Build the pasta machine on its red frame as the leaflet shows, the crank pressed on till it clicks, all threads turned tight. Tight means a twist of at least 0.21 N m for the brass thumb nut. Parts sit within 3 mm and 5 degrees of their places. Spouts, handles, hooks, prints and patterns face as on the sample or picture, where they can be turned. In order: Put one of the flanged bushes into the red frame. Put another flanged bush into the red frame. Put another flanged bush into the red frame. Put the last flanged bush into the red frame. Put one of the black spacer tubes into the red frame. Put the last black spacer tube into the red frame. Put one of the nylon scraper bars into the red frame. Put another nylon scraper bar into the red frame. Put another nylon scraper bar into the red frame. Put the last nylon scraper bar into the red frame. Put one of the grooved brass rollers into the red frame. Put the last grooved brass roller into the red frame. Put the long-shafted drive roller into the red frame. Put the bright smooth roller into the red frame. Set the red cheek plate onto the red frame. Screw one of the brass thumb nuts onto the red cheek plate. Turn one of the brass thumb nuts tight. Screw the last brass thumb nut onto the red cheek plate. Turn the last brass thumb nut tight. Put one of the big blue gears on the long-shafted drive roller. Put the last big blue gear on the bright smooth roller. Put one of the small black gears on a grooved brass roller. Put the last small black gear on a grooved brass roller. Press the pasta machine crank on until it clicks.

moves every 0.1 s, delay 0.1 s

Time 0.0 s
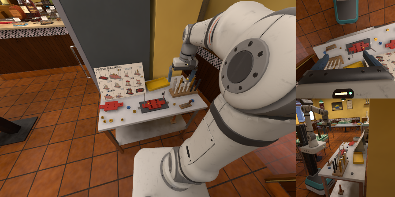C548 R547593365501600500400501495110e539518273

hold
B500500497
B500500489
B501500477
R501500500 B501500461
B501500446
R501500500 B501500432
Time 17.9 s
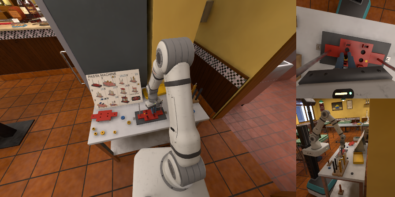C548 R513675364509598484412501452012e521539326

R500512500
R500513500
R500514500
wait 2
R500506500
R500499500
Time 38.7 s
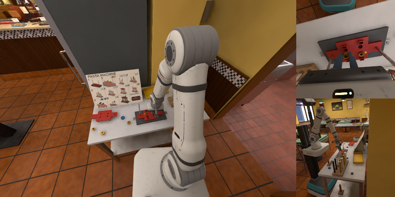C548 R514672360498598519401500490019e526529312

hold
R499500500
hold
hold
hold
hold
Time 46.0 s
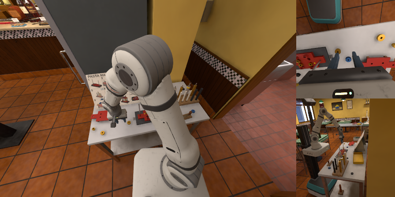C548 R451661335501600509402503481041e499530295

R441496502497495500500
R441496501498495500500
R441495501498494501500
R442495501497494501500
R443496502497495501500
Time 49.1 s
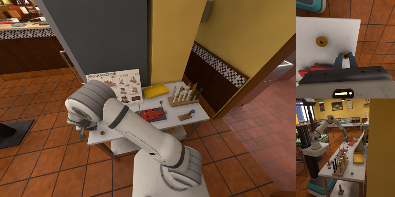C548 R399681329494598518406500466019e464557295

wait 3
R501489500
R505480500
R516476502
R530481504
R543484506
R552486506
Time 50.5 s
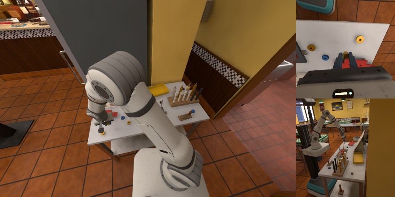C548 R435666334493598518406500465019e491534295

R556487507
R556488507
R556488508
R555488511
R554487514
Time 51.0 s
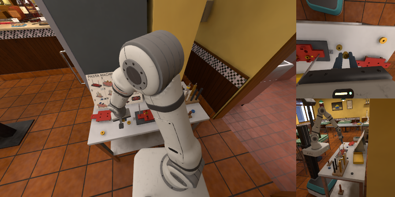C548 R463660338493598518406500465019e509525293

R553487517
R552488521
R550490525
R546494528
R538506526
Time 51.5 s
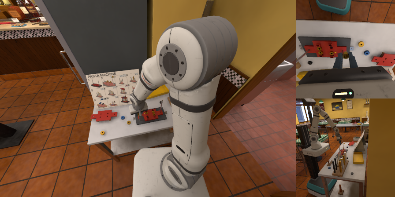C548 R487655347493598518406500465019e522522291

R529522521
R517537514
R508542507
R503536502
R501525500
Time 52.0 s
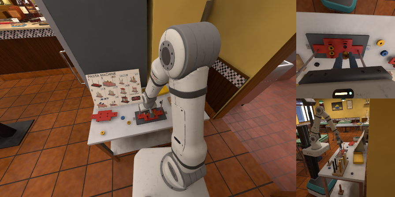C548 R500668356494598518406500465019e520529308

R500512500
hold
hold
hold
hold
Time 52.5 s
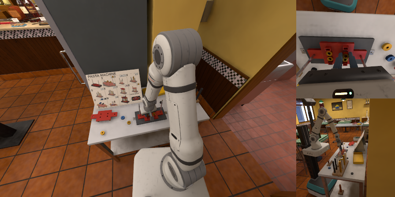C548 R500673356494598518406500465019e519530311

R500504500
R501508501
R501510501
R500508501
R500505500
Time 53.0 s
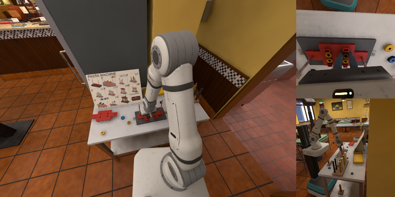C548 R500676357494598518406500465019e518532314

hold
hold
R500503500500500500510
hold
hold
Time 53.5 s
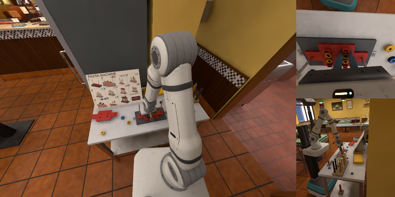C548 R500677357494598518406500465026e517532315

hold
R500500500
R500495500
R500489500
R500487501500498500500
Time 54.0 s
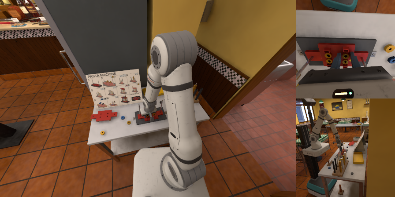C548 R500675356494598518406500466029e518531313

R499491502500496500500
R498496503500493500500
R498498503500491500500
R498499502500492501500
R499500502500494501500
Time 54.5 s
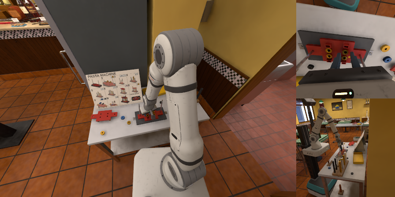C548 R499672358491598517411500455029e519530311

R499500501500497500500
hold
hold
R500500500500500500483
hold
hold
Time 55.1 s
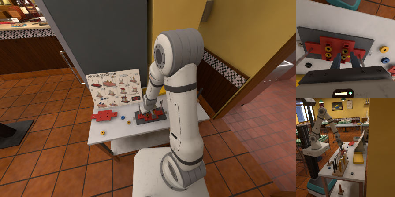C548 R499672358491598517412500453029e519530312

hold
hold
hold
R500501500
R500505500
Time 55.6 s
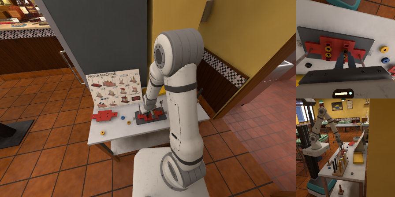C548 R499672358491598517412500453012e519530312

R500510500
R500512500
R500512500
R500510500
hold
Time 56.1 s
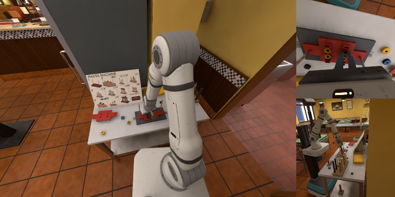C548 R499675359491598518412500453012e518532315

hold
R500504500
R500498500
R500494500
R500492500
R500492500
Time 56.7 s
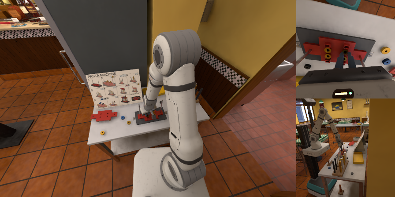C548 R499674358491598517412500453012e519531312

R500492500
R502485499
R507476498500501500519
R520471494499505500500
R534471491498508501500
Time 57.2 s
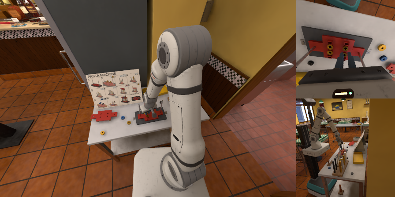C548 R500667358491598517412500453012e522527306

R546476489497511501500
R553481490497512501500
R555484494497513500500
R556484500497514500500
R555483508496515500500
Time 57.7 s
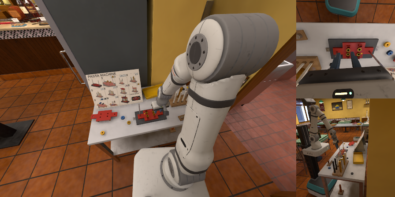C548 R525654354492599514404497472031e536520291

R554483514496515500500
R552483521496515500500
R550483526497515500500
R548483531497515499500
R547483533497515499500
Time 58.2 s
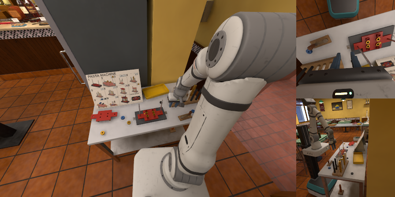C548 R549646361494599510400494496031e542521292

R546483534497515499500
R545483534497515499500
R545483534497515499500
R545482533497515499500
R545482533498515499500
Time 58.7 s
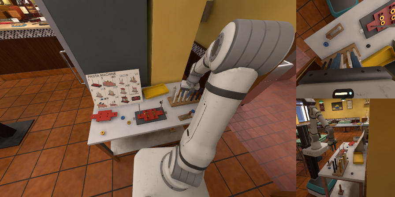C548 R572638378497600505403496522031e550525303

R544483533498515499500
R544483533498514499500
R542485531498513498500
R535489526498511498500
R526496519499509499500
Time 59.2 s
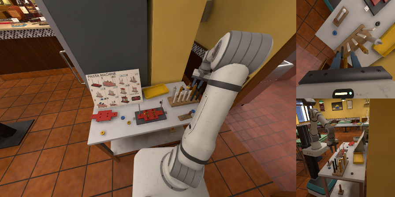C548 R594629394499600502411499546031e560533315

R515506511499506500500
R507513505
R502511501
hold
hold
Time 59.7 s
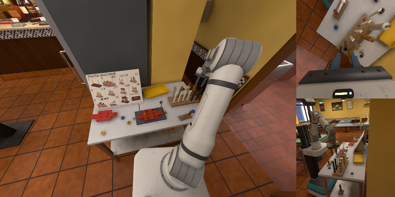C548 R601631400500600500416500554031e565539322

hold
hold
R499511499
R499523498
R498536498500500499500
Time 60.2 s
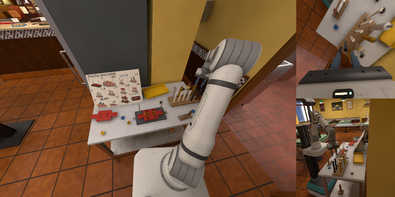C548 R601635400500600500416500554031e565539323

R499539498
R499534498
R500524499
R500512500
hold
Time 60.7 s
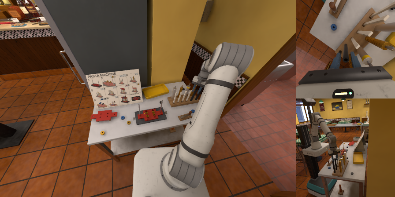C548 R601650399501600500416501554031e567543326

hold
R500500500500500500478
R500500500
hold
hold
hold
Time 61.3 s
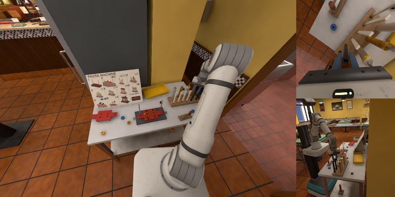C548 R601650399501600500416501554019e567543327

hold
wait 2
R500489500
R500476499
R498461497
R495454492501499500500
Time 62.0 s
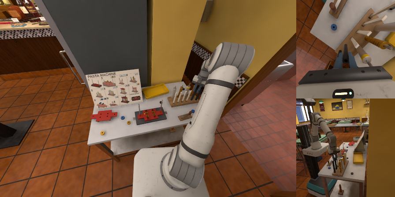C548 R601646399501600500416501554017e566542325

R488452484500497500500
R481455474500495500500
R474462466500493500500
R470469461500492501500
R465474461499491501500
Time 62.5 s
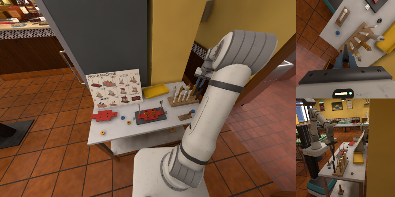C548 R594624390501600501412501548017e558530310

R461476463499491500500
R456479468499490500500
R453481471500490500500
R450485476500490501500
R447487480500490501500
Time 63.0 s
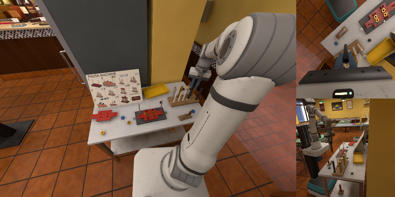C548 R574613372501600501406501533017e546520289

R444490485499489501500
R443492489499489500500
R443494492499489500500
R442495493500490501500
R442495494500490501500
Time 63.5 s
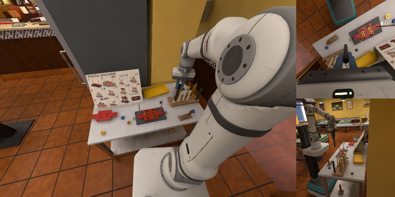C548 R544607364501600500401501514017e539518275

R442495494500489501500
R441495494500489501500
R441495494500490501500
R441495494500490500500
R442495494499489500500
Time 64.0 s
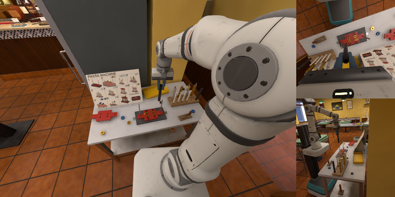C548 R518605360501600501400501497017e537518273

R442495494499489501500
R445496494500490501500
R454500495500492501500
R465506496500494501500
R480512499
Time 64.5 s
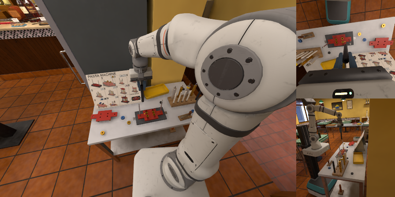C548 R491603357501600501402501480017e532518278

R491516500
R498511500500500500500
hold
R500500500
hold
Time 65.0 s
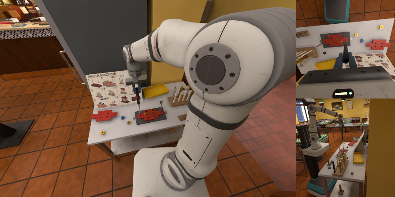C548 R485608356500600501403500477017e530519280

hold
R501504501
R502507501
R502509501
R501508500
R500505500
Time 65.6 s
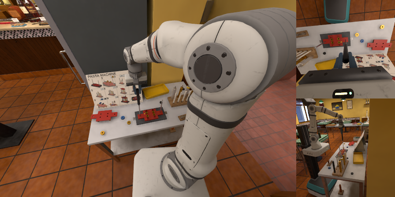C548 R486611356500600500403500477017e529519281

R500502500
hold
hold
hold
R500510500
R500522500
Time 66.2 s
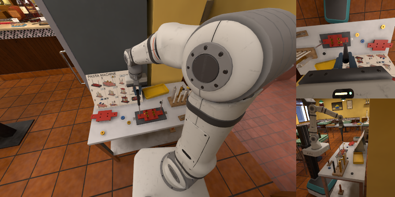C548 R486612356500600501403500477017e529519282

R500534500
R500539500
R501542500
R501542500
R501541500
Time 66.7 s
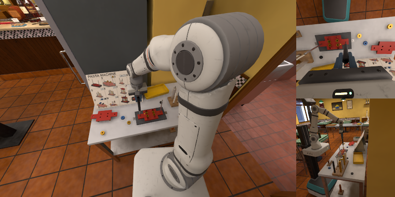C548 R486631357500600500403500477017e526521288

R501540500
R501535500
R501529500
R501520501
R501513501
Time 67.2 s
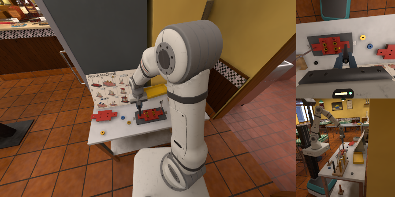C548 R486649356500600500403500477017e519525299

R501506501
hold
R501504501
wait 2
R501502501
R501501501500500499510
hold
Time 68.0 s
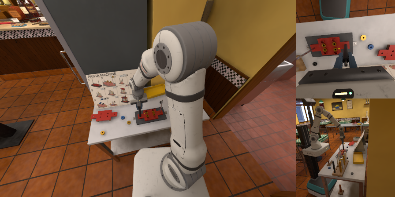C548 R486650357500600501403500477017e519525300

hold
R501500500500500500500
R500497500
R500487500
R500475500
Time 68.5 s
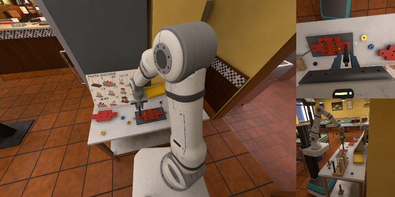C548 R486650357500600501403501477027e519525300

R504461501
R510454503500500500504
R523459508
R536470512
R547485516
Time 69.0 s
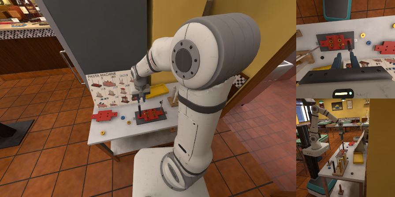C548 R492631359500600501403500477031e526521290

R552495519
R554500519
R555501519
R555501519
R555502519
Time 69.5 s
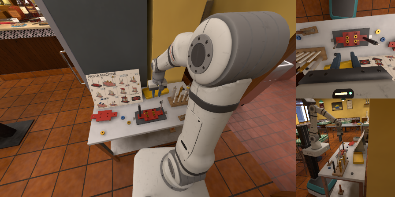C548 R518629368500600500403500477031e533520290

R555502519
R555502519
R555502519
R555502520
R555501520
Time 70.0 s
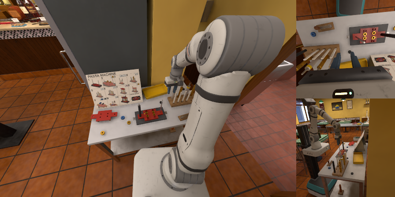C548 R546629378500600500403500477031e540522297

R555501519500501500500
R555501519
R555502519
R554501519
R554501519
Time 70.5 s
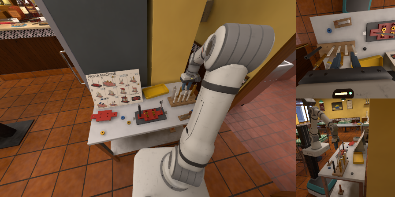C548 R576630389500600500402500478031e552528310

R554501519
R555502519
R554501519
R552501518
R544504516
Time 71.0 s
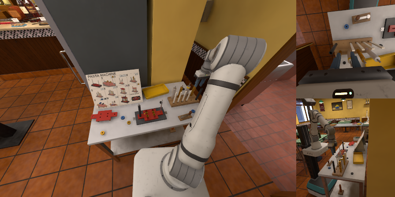C548 R601630397500600500402500478031e563536318

R534507512
R520512507
R509515503
R502511500
R500505500
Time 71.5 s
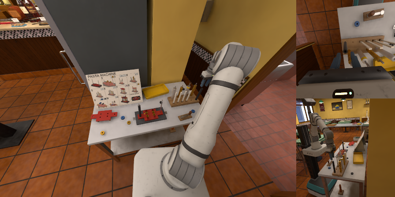C548 R613635402500600500402500478031e571544325

hold
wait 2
R500508500
R501517500
R501526500
R501528500
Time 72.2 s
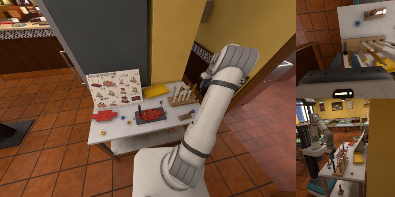C548 R613639402500600500402500478031e572545327

R500525499
R500518500
R500509500
hold
hold
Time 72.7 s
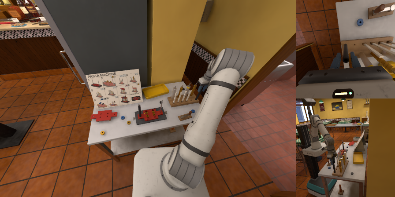C548 R613650402500600500402500478031e573548329

R500499500500500500479
hold
hold
hold
hold
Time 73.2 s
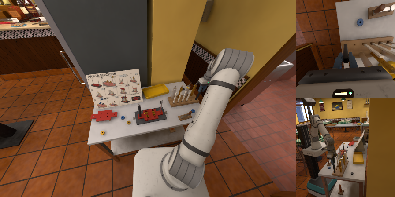C548 R613650402500600500402500478018e573548330

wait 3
R500489500
R499478499
R493470495
R485470490
R473473482
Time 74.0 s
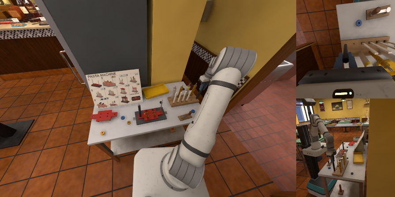C548 R612641401500600500402500478017e570543325

R462476475
R456478472
R454478472
R453478474
R452478475
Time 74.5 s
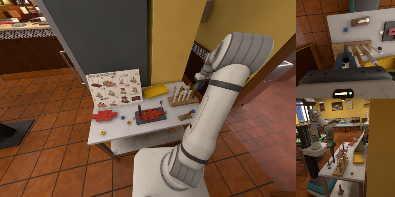C548 R595631390501600500402501478017e560532313

R452478476
R452478478
R451478480
R449478481500499500500
R449478482
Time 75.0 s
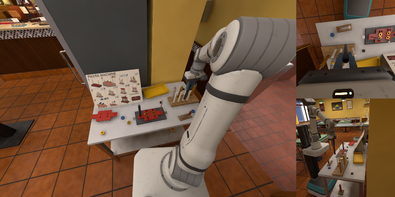C548 R570620378501600500402501478017e547522296

R449478484
R449478486
R448479488
R449479489
R453481491
